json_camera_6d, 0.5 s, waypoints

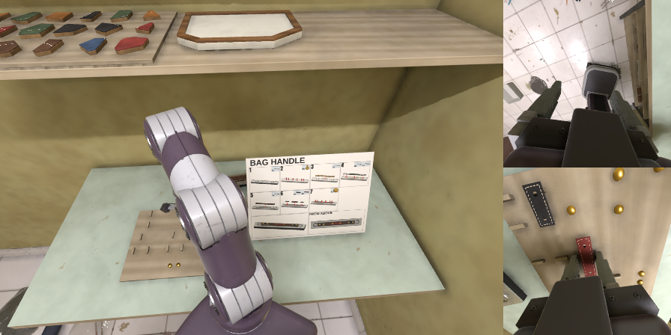R -186 224 831, 0 69 73, 8 73 -68, 33. L -491 475 384, 0 69 73, 44 -65 62, 94. Base. Head -64 47. Camera 788, 0 -69 -73
{"right": {"position": [-0.186, 0.224, 0.831], "rotation": [0.997, -0.055, 0.057, 0.079, 0.725, -0.684], "gripper": 0.033}, "left": {"position": [-0.491, 0.475, 0.384], "rotation": [-0.897, -0.321, 0.303, 0.441, -0.653, 0.615], "gripper": 0.094}, "base": [0.000, 0.000, 0.000], "head": [-1.114, 0.815]}

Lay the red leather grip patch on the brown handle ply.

{"right": {"position": [-0.186, 0.224, 0.831], "rotation": [0.997, -0.055, 0.057, 0.079, 0.726, -0.683], "gripper": 0.027}, "left": {"position": [-0.491, 0.475, 0.384], "rotation": [-0.897, -0.321, 0.303, 0.441, -0.654, 0.615], "gripper": 0.094}, "base": [0.000, 0.000, 0.001], "head": [-1.113, 0.815]}
